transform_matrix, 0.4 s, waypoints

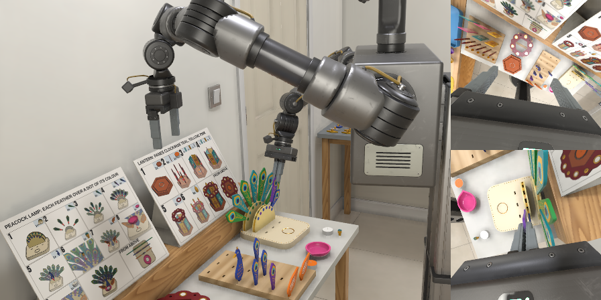R 416 -466 922, 15 38 -91, 93 -35 0, 4. L 584 113 1245, 0 0 -100, 0 -100 0, 110. Base. Camera 100 1225 1571, 27 -92 -29, -96 -27 -6
right matrix: 0.323 0.935 0.147 0.416 0.854 -0.355 0.380 -0.466 0.407 0.003 -0.913 0.922; gripper: 0.004
left matrix: 1.000 0.000 0.000 0.584 0.000 -1.000 0.000 0.113 0.000 0.000 -1.000 1.245; gripper: 0.110
base: 0.000 0.000 0.000

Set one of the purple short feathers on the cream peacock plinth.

right matrix: 0.323 0.935 0.147 0.426 0.855 -0.354 0.380 -0.462 0.407 0.003 -0.913 0.909; gripper: 0.000
base: 0.000 0.000 0.001
